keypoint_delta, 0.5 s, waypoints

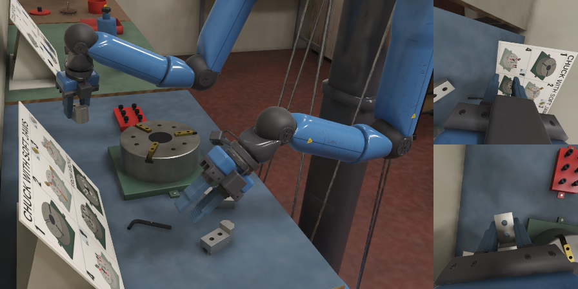R -344 531 1101, -21 94 26, 76 -1 64, 34. L -20 519 678, -68 65 -33, -63 -75 -19, 30. Base. Camera 685, 3 49 87, 100 -6 0

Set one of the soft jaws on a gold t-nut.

R507494504505500505490501492 L506497504500498499499499499 B385522500
